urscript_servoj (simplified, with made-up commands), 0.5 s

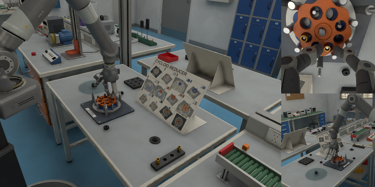R joints 17 41 -2 110 0 34 -102, 548 -151 82, 2 5 -100, 38 92 5, 20, tips 0 -23 175, 30 123 158, 0 20 178, -30 122 159. Torso joints 833. Base. Camera -371 -853 722, 77 41 -48, 48 -88 2
servoj([0.2990, 0.7225, -0.0339, 1.9119, -0.0035, 0.5941, -1.7836])
rq_move(221)
set_thumb([0.000, -0.023, 0.175])
set_index([0.030, 0.123, 0.158])
set_middle([0.000, 0.020, 0.178])
set_ring([-0.030, 0.122, 0.159])
set_torso([0.833])
set_base([0.000, 0.000, 0.0000])

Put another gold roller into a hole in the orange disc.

servoj([0.3008, 0.6444, -0.0399, 1.9236, -0.0371, 0.6722, -1.7973])
rq_move(216)
set_thumb([0.000, -0.025, 0.175])
set_index([0.030, 0.124, 0.158])
set_middle([0.000, 0.023, 0.178])
set_ring([-0.030, 0.125, 0.158])
set_base([0.000, 0.000, -0.0004])
